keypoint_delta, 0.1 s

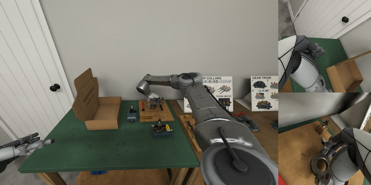R 121 530 727, 1 100 1, 92 -1 38, 51, tips 13 16 134, 26 83 135, 7 84 136, -11 44 63. L -340 315 237, 46 29 84, 86 -37 -34, 104, tips 9 10 133, 25 -112 135, 6 -113 135, -11 -113 131. Base. Camera 573, 0 49 87, 100 0 0

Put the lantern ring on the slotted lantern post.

R500500500513499506486499495t501514498i499493499m499493498r500501498 L500500500 B500500500
